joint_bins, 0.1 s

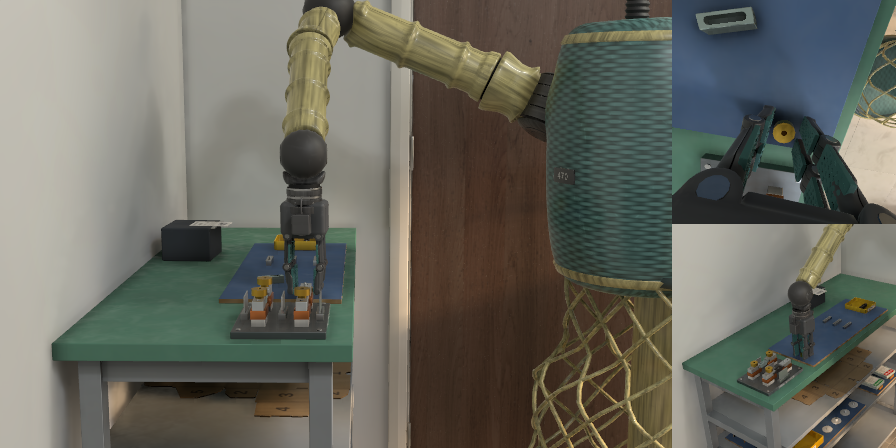R joints 120 30 44 113 -74 -54 5, 672 -111 35, -1 0 -100, -88 48 1, 33. Torso joints 635. Camera 1219 1398 394, -37 -92 -16, -93 37 0

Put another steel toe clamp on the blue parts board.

131 127 128 127 132 127 145 60 128
